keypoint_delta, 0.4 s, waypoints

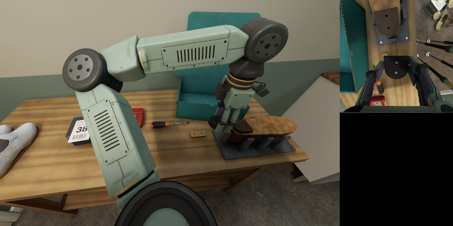R 176 322 275, -1 100 0, -5 -1 -100, 58. Base. Head -4 46. Camera 499, 0 72 69, 100 0 0

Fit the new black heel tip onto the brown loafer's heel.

R573493510490498493510500511 B500500500 E499499
